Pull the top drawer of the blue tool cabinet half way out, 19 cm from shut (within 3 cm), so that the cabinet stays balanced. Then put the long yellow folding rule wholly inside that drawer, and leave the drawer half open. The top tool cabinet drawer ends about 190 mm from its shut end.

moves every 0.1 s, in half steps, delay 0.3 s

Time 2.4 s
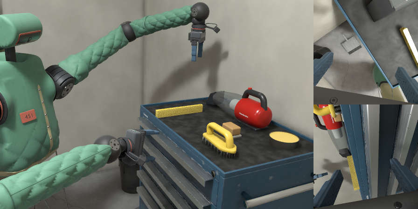C518 R499628508569524568487597480075e380610374 L548571634500600500464500407110e456548715

R511526504516504487495
R513524506516506487500
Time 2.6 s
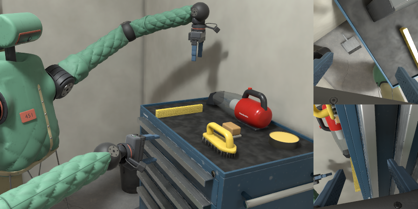C518 R500631509572517568490599486075e379620375 L548572634500600500464500407110e456548715

R513522504515506490500
R506512501
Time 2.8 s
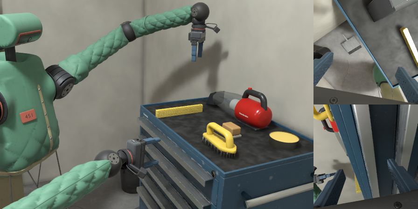C518 R501634510573510568494599492070e378632377 L548572634500600500464500407110e456548715

R502502500
hold
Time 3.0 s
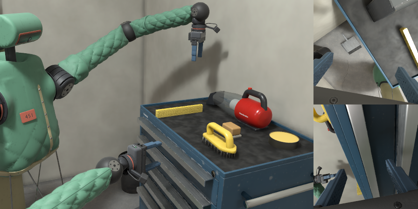C518 R503637510575503567498600498070e377645381 L548572634500600500464500407110e456548715

hold
R498496498
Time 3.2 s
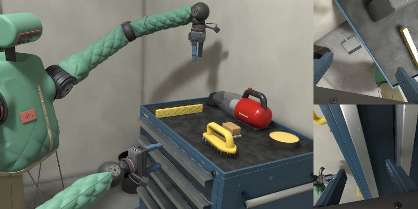C518 R504638510575501566500600499070e376652384 L548572634500600500464500407110e456548715

hold
R496496499
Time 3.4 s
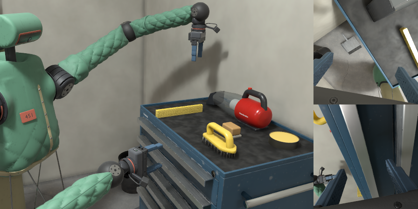C518 R504638510575501566500600500070e376653384 L548572634500600500464500407110e456548715

R494494499
hold
R498496498
hold
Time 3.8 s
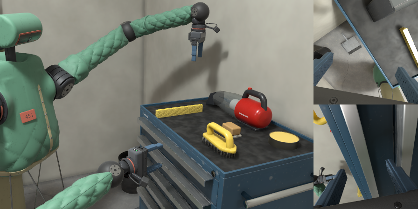C518 R504638510575501566500600500070e376653384 L548572634500600500464500407110e456548715

R498498498502500500492
R507498503
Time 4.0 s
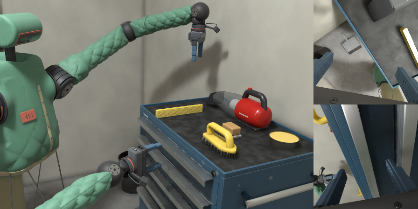C518 R504637510575501566500600500070e376653384 L548572634500600500464500407110e456548715

R522496511500500500483e529512516
R535494517e540518524
R539496518500500498497e545520527
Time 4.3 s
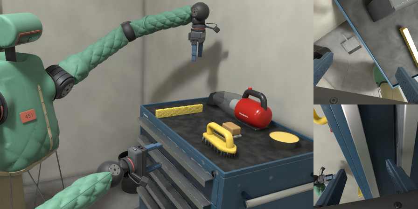C518 R504638510575500566500600500070e375653384 L548572634500600500464500407110e456548715

R539496518e543520527
R535496515e539520528
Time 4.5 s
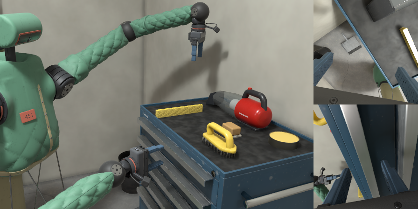C518 R506637511575500566500600500053e378654385 L548571634500600500464500407110e456548715

R530496511e534516525
R524498512e530514521
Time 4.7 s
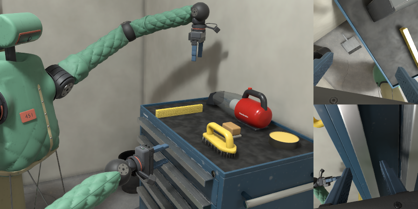C518 R511637513575500566500600500050e382656388 L548572634500600500464500407110e456548715

R515496508
R505496503500502500497
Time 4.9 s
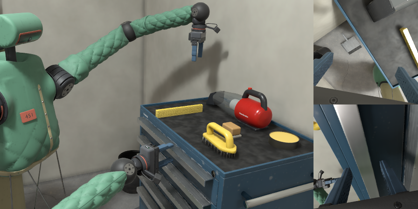C518 R515637515575500566500600500050e386659391 L548572634500600500464500407110e456548715

R500498498500502500497
hold
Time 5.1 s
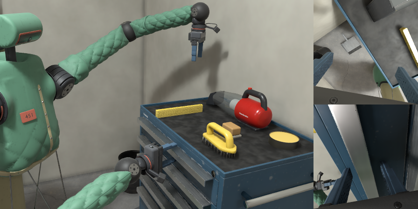C518 R518637516575500566500600500050e389660393 L548572634500600500464500407110e456548715

R498498498500500500460
R496498499500500500460
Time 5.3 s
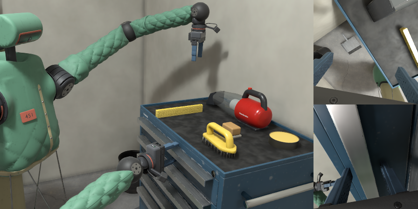C518 R519637517575500566500600500050e390661394 L548572634500600500464500407110e456548715

R498496500500500500474
hold
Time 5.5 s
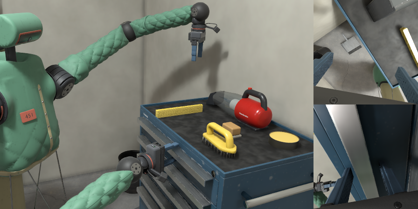C518 R519637517576500566500600500047e389661394 L548572634500600500464500407110e456548715

hold
hold
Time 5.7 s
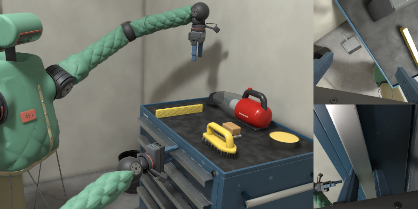C518 R519637517576500566500600500024e389661394 L548572634500600500464500407110e456548715

hold
R493496497 L489502482500492500496e518506489
R489496496e498502500 L481508458500484500489e526510486
R483496493e490508500 L471516434500476500500
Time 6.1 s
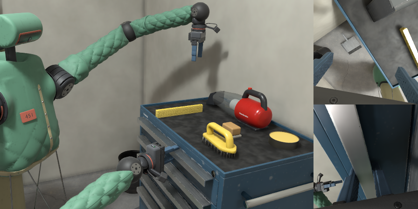C518 R519637517575500566500600500024e390661394 L548572634500600500464500407110e456548715

R472496488e481508495 L464518417500470498493
R457496483e469502487 L458522405500466498500
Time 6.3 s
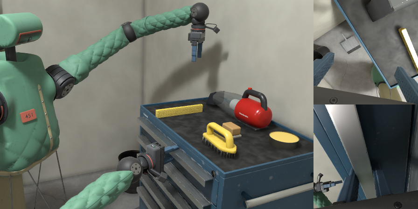C518 R519637517575500566500600500024e389661394 L547572631500600500468500405099e457549715

R446496476e458496478 L458524403500464500492
R437496474e449492476 L459528407500464500500e540494459
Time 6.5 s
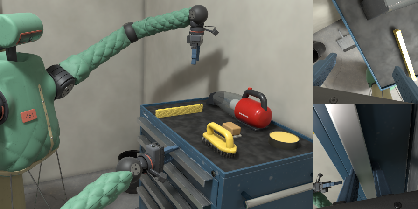C518 R518637517575500566500600500024e388663394 L544575624500600500478500403092e458549714

R437498474e447490474 L464536415500464500493e544504460
R439498473e445488474 L469550424498462500500e536496462
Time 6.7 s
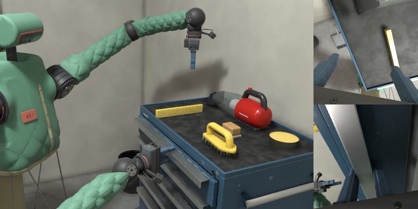C518 R514637515576500566500600500024e385664393 L540578613500600500491500400084e460546711

R441498473 L473558432498464500495e530488463
R437498474 L474566441498466500500e537508468
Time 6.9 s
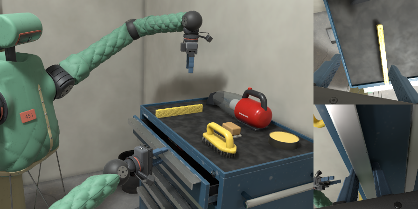C518 R507637512576500566500600500024e379663391 L536581603501600501504501400077e463544707

R437498474e436494482 L480564453498468500500e538526474
R437498474e436494482 L485554468500476500500e531522481
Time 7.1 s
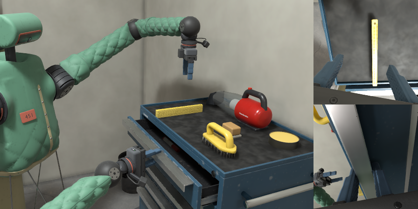C518 R501637509576500566500600500024e373663388 L533587596500600501519500402072e466544704

R439498473e438484480 L489534482500484500500
R439498473e438474478 L492516491
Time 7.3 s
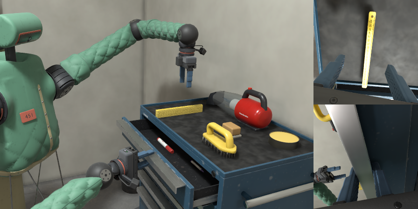C518 R495637506576500566500600500024e366661385 L531595590500600500531500405072e469544701

R439498473e438470478 L497502496500498498497
R450498480e450472482 L498496498500500498497
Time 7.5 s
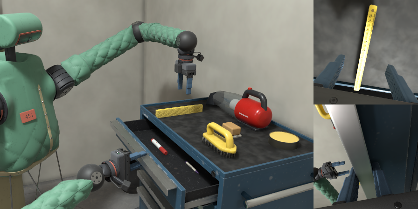C518 R488637503576500566500600500024e358661384 L530601587500600501538501408072e472547700

R465498485e468478489
R483498493e487486494
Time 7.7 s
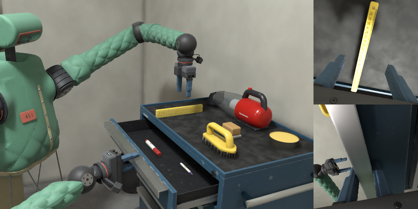C518 R482637500576500566500600500024e350659381 L529602586500600500541500409072e473547699

Re501492496
R498498500
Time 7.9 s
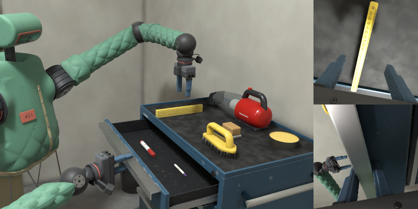C518 R477637498576500566500600500024e344656379 L529602586501600500541500409069e473547699

hold
L498496500
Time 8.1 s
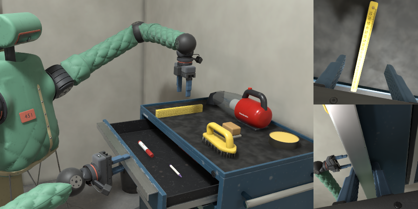C518 R476637498576500566500600500024e341655379 L529602586501600500541500409069e473547699

hold
hold
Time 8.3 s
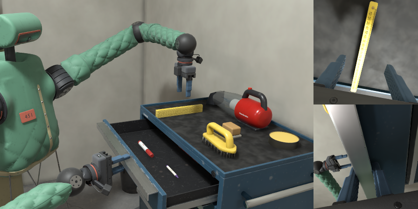C518 R476637498576500566500600500024e341655379 L529602586500600500541500409069e473547699

hold
hold
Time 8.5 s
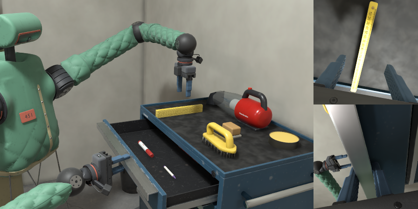C518 R476637498575500566500600500024e341655379 L529602586501600500541500409069e473547699

L496494501
hold
